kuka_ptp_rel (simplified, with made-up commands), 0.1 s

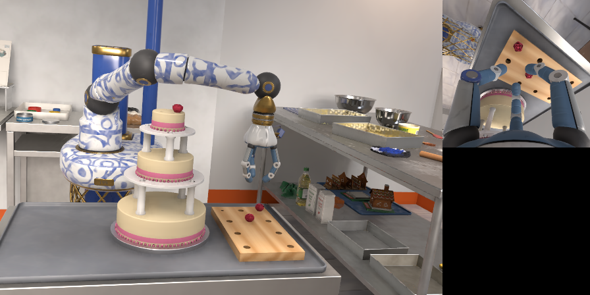R joints -23 66 72 69 120 -84 -105, 386 472 133, -1 0 -100, 98 19 -1, 37, tips 0 -27 146, 23 13 147, -23 13 147. Torso joints 575. Base. Camera 1620 207 480, -97 12 -21, 11 99 9

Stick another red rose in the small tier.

PTP_REL {A1 -1.12, A2 1.27, A3 -0.82, A4 -0.50, A5 -0.68, A6 1.09, A7 0.93}
GRIP(37.5)
